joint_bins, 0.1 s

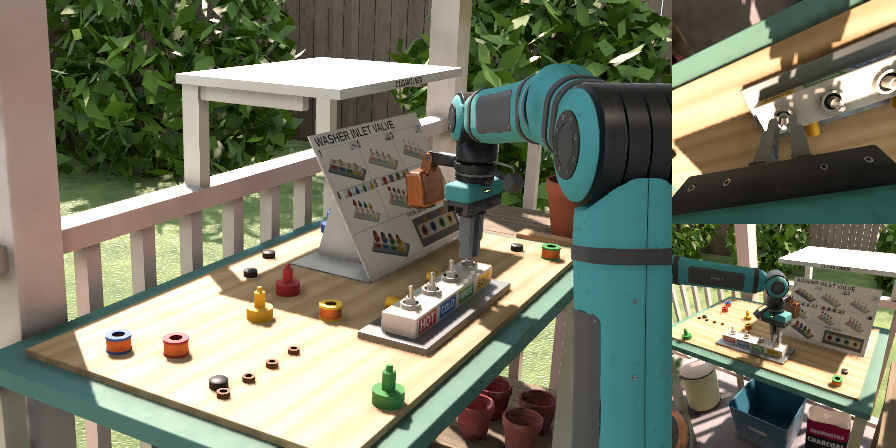R joints 25 8 93 0 79 -45, 673 -288 88, -1 0 -100, -34 94 0, 15. Base. Camera -384 609 517, 83 -49 -27, -51 -86 2

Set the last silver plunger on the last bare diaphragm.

128 128 128 128 128 128 44 128 128 128
